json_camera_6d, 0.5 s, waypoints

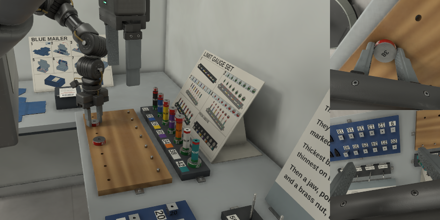R -74 -73 530, -3 91 41, -40 -39 83, 110. L -266 42 1158, -3 91 41, 67 -29 69, 37. Base. Camera 540, 3 -91 -41
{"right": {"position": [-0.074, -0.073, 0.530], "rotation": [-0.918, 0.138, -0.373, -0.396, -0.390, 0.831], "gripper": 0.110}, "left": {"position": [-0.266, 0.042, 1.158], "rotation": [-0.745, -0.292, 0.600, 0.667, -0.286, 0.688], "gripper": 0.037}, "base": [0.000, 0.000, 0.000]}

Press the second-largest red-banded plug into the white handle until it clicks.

{"right": {"position": [-0.074, -0.073, 0.529], "rotation": [-0.918, 0.138, -0.373, -0.396, -0.390, 0.831], "gripper": 0.110}, "left": {"position": [-0.225, 0.004, 1.116], "rotation": [-0.745, -0.296, 0.598, 0.667, -0.291, 0.686], "gripper": 0.000}, "base": [0.001, 0.000, -0.001]}
